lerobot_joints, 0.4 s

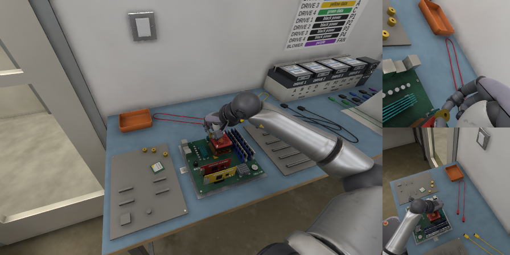R joints 156 92 37 118 81 69 -158, 453 -314 58, 0 -1 -100, 99 10 0, 4, tips 15 27 90, 15 49 92, 5 37 53, -9 36 47. Torso joints 653. Base. Head -30 42. Camera 123 -43 477, 64 -37 -67, -50 -87 0
{"j1.pos": 156.4, "j2.pos": 92.5, "j3.pos": 37.4, "j4.pos": 118.0, "j5.pos": 80.7, "j6.pos": 69.1, "j7.pos": -157.6, "grip.pos": 5, "thumb_x.pos": 14.9, "thumb_y.pos": 26.7, "thumb_z.pos": 90.5, "index_x.pos": 15.2, "index_y.pos": 48.7, "index_z.pos": 92.1, "middle_x.pos": 5.4, "middle_y.pos": 37.3, "middle_z.pos": 53.0, "ring_x.pos": -9.0, "ring_y.pos": 36.5, "ring_z.pos": 46.5, "t1.pos": 653.5, "forward.pos": 0.0, "left.pos": 0.0, "turn_left.pos": 0.0, "pan.pos": -30.1, "tilt.pos": 42.0}

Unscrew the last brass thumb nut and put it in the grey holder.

{"j1.pos": 154.8, "j2.pos": 85.4, "j3.pos": 36.4, "j4.pos": 123.3, "j5.pos": 68.2, "j6.pos": 77.7, "j7.pos": -120.3, "grip.pos": 14, "thumb_x.pos": 15.0, "thumb_y.pos": 20.5, "thumb_z.pos": 91.6, "index_x.pos": 15.1, "index_y.pos": 54.3, "index_z.pos": 92.3, "middle_x.pos": 5.4, "middle_y.pos": 37.4, "middle_z.pos": 53.0, "ring_x.pos": -9.0, "ring_y.pos": 36.5, "ring_z.pos": 46.5, "t1.pos": 653.5, "forward.pos": -0.1, "left.pos": -0.2, "turn_left.pos": 0.0, "pan.pos": -30.2, "tilt.pos": 42.0}
